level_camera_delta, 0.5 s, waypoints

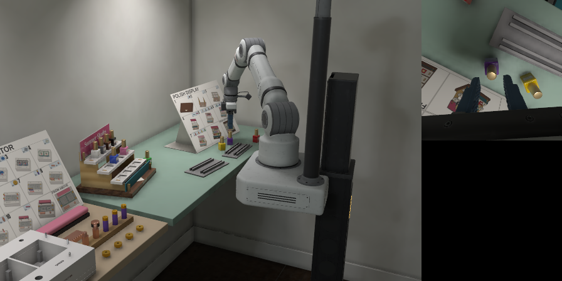R 100 708 2402, 0 100 -1, 6 -1 -100, 34. Camera 807, 0 31 95, 100 -1 0

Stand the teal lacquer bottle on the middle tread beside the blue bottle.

R500543500500503500500
